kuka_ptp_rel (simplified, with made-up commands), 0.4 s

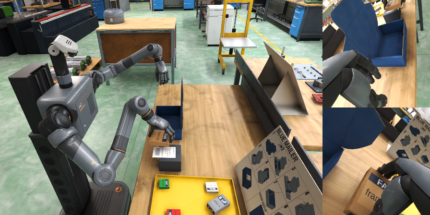R joints 37 24 -42 125 13 -113 63, 510 -51 127, 0 -1 -100, 99 -12 0, 96, tips 16 -15 121, 29 107 123, 6 101 125, -17 101 121. L joints 9 75 20 98 105 -99 -37, 467 463 194, -12 0 -99, -59 80 8, 34, tips 17 -22 124, 26 -72 125, 6 -72 125, -15 -73 121. Torso joints 570. Base. Camera 591 -912 843, -7 84 -53, 100 7 -4

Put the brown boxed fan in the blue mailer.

R: PTP_REL {A1 8.47, A2 -10.22, A3 -7.36, A4 -11.26, A5 -1.19, A6 0.65, A7 5.55}
R: GRIP(87.4)
L: PTP_REL {A1 -0.12, A2 -0.04, A3 0.08, A4 0.09, A5 -0.03, A6 0.04, A7 0.00}
L: GRIP(34.5)
